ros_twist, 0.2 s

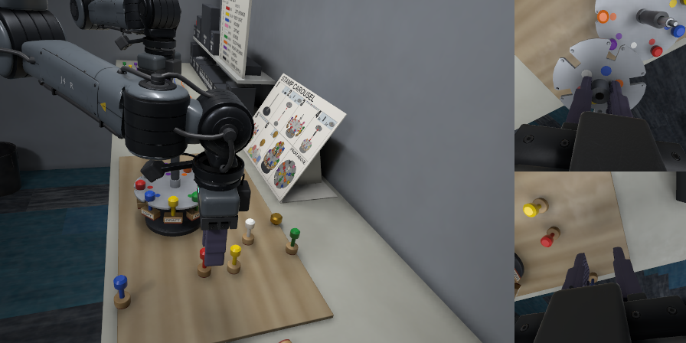R 304 -442 170, 0 0 -100, 0 -100 0, 34. L 215 -44 257, 0 0 -100, -57 -82 0, 23. Base. Camera 246 -852 537, 23 85 -48, 97 -20 11

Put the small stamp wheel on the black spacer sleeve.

right_twist: {linear: {x: 0.000, y: 0.000, z: 0.000}, angular: {x: 0.00, y: 0.00, z: 0.00}}
right_gripper: {position: 0.034}
left_twist: {linear: {x: 0.085, y: -0.256, z: 0.007}, angular: {x: -0.02, y: 0.01, z: -0.46}}
left_gripper: {position: 0.000}
cmd_vel: {linear: {x: 0.000, y: 0.000}, angular: {z: 0.00}}
